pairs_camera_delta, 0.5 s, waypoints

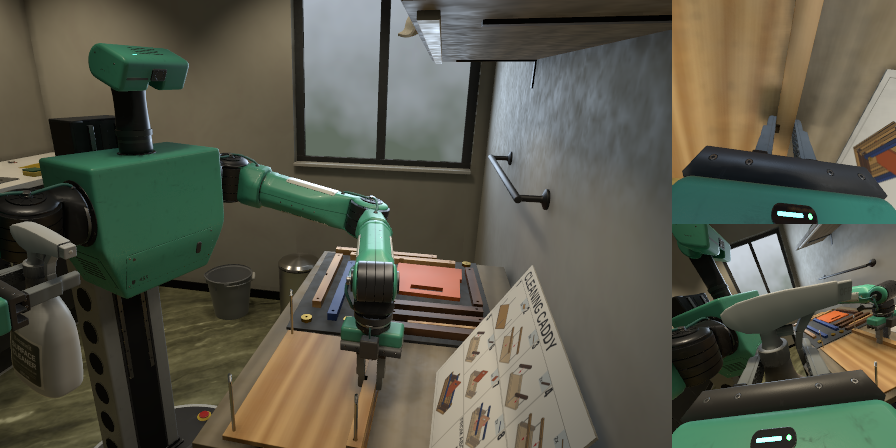R -405 71 638, 44 -27 86, 88 30 -36, 51. L 66 299 843, -1 95 31, 97 8 -22, 24. Base. Camera 581, 0 -95 -31

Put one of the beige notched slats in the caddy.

R: position x=+0 y=-1 z=+0 rotation rx=+0.0 ry=-0.1 rz=+0.2 grip=-5 | L: position x=+1 y=+6 z=+2 rotation rx=-0.1 ry=+0.0 rz=+0.0 grip=+10 | base forward=+0 left=+0 turn_left=+0.0
